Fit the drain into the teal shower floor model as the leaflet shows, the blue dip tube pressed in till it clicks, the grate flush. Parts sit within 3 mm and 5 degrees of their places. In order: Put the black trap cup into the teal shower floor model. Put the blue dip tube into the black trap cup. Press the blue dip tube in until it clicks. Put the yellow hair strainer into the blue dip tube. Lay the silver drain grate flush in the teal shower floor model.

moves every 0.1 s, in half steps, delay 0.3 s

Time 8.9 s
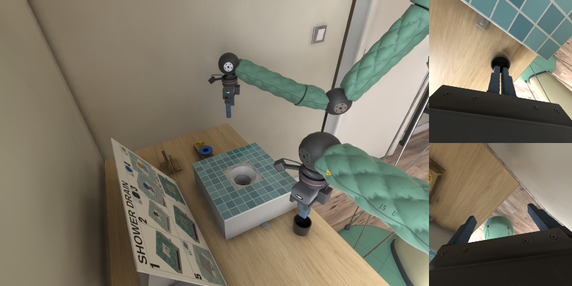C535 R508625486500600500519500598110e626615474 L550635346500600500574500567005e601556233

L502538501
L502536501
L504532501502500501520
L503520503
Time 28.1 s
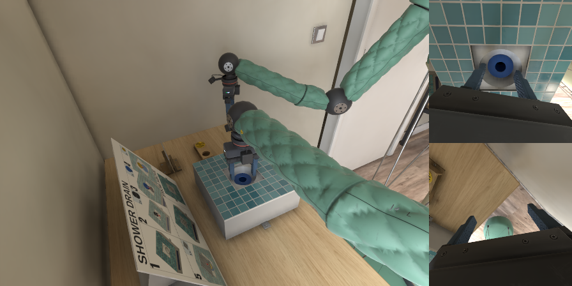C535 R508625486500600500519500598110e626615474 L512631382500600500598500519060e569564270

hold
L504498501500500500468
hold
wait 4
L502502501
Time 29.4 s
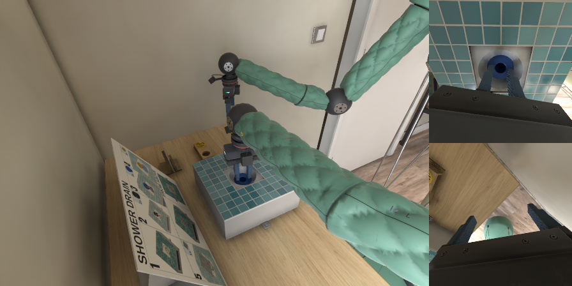C535 R508625486500600500519500598110e626615474 L512634382500600500598500519028e569565270

L501522503
hold
hold
hold
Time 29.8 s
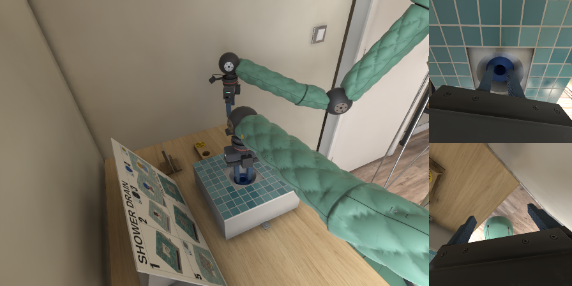C535 R509625486500600500519500598110e626615474 L512635382500600500598500519029e569566271

hold
L501480503
L501438504502502501500
L491406520502506501500
L482406538499512502504e457466534
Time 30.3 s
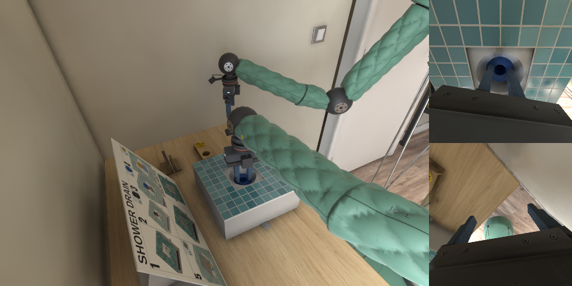C535 R508625486500600500519500598110e626615474 L512635382500600500598500519028e569566271

L468430567499522502500
L455464588500528500500
L445488597500532500500
L442496599500532500500
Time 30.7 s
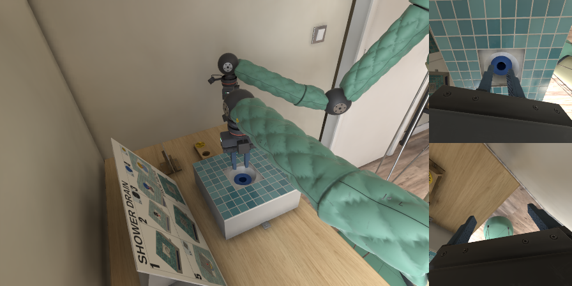C535 R508626486500600500520500598110e626616474 L509621386500600500599500514031e565561272

L443500597500532500500
L445502597499534502500
L447512598499534502500
L447520596501534503500
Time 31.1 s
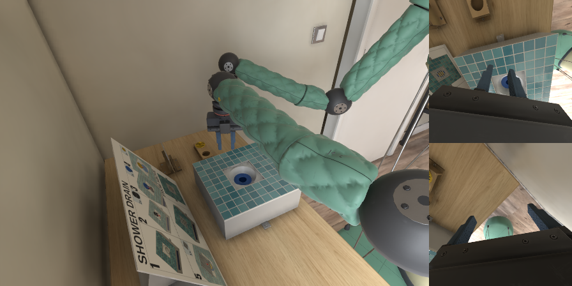C535 R508625486500600500519500598110e626616474 L498616405500600500600500493032e554559291

L449534590501534503500
L448544590501536503500
L451556585500534500500
L457560576500532500500
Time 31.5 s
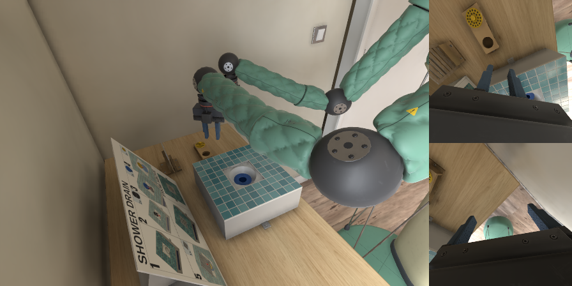C535 R508625486500600500519500598110e626616474 L486619425500600500595500469032e547557313

L466554560501526503500
L477540543501520503500e504498591
L489520519501510503500
hold
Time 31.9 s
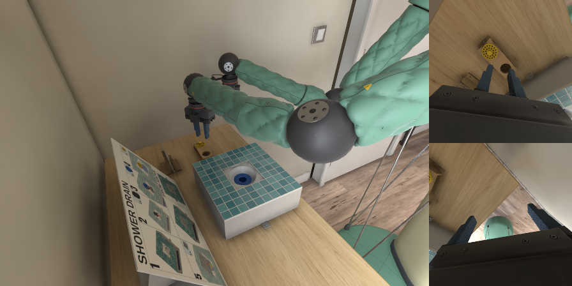C535 R508626486500600500519500598110e626616474 L476630443501600500585499447032e545557337

hold
hold
hold
L501498498
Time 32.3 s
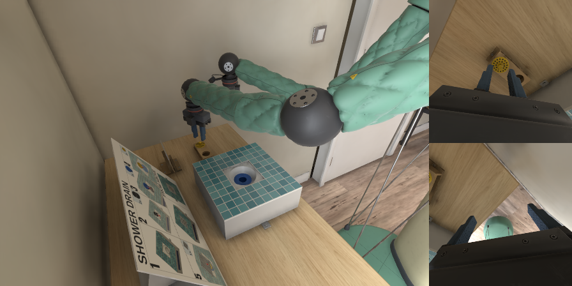C535 R508625486500600500519500598110e627616474 L472636449500600500579500439032e545557346

L501498498
L499498496
hold
hold
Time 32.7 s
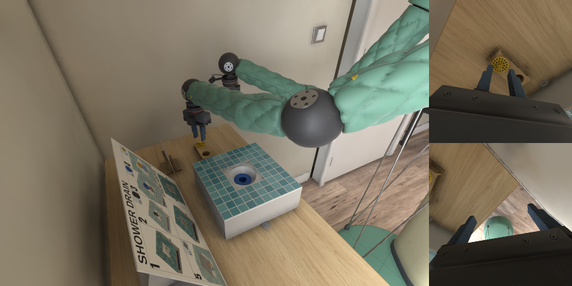C535 R508625486500600500520500598110e626616474 L472636449500600500580500439032e545557346

hold
L503512499
L502526501
L504532501
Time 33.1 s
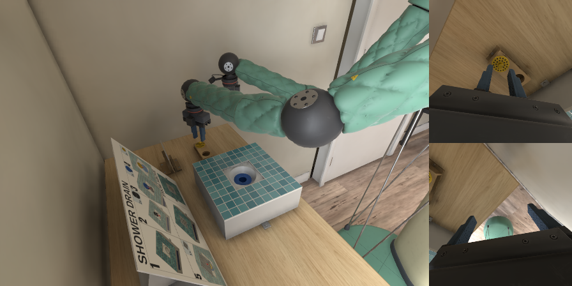C535 R508625486500600500519500598110e626616474 L472637448500600500580500439032e545557346

L503524499
L503514497
hold
hold
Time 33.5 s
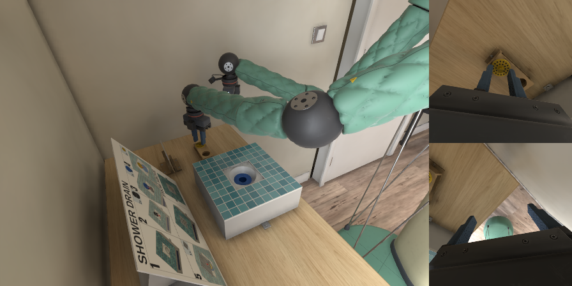C535 R508626486500600500519500598110e626616474 L472642449500600500580500439032e546559348

L503496499500500500475
hold
hold
hold
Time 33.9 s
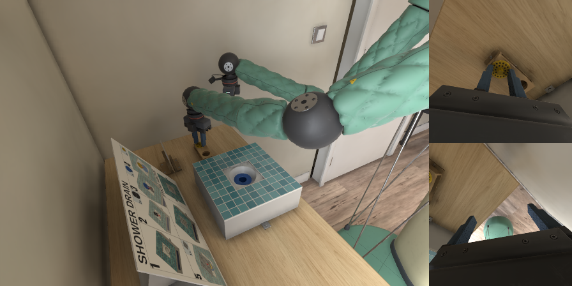C535 R508625486500600500519500598110e626616474 L472644448500600500580500439029e547560349

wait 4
L503496497
hold
L503494497
hold
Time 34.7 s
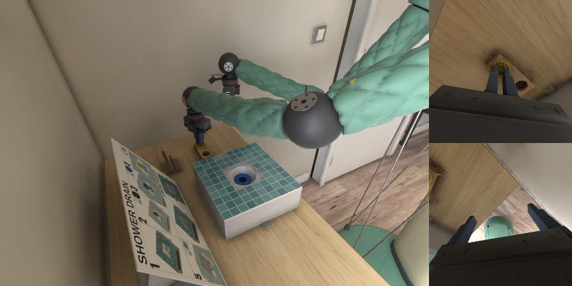C535 R508625486500600500519500598110e626616474 L472643449500600500580500439011e547560349

hold
L503468499
L506440496
L515420476
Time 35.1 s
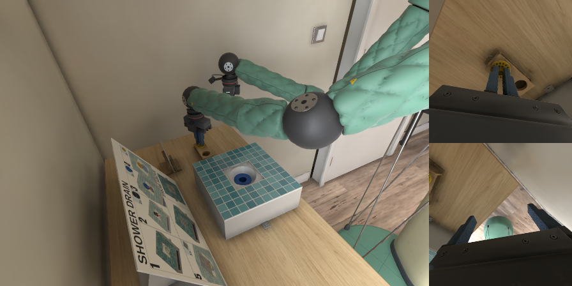C535 R508625486500600500519500598110e626616474 L472643448500600500580500439011e547560348

L529422453e486478442
L541428430500500500500
L550438418
L554450413
